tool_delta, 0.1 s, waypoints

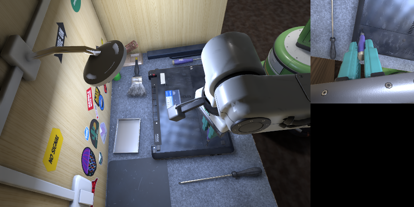R 87 453 204, 1 100 0, -44 0 90, 13. Camera 1353, -9 84 53, 99 11 0

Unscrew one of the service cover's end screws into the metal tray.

R500498502500500441491
